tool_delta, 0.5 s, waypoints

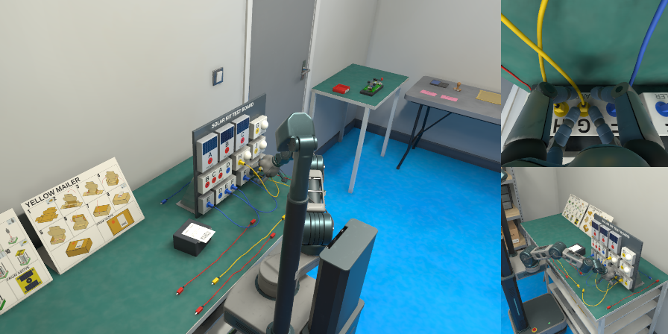R 77 1144 1744, -56 73 39, -83 -48 -28, 32, tips 0 -28 157, 28 0 158, 0 23 158, -24 0 157. Base. Camera 1214, 2 53 85, 100 -4 0

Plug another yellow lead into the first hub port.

R499502502500500500497t500500500i500500501m500498502r504500502 B500500499
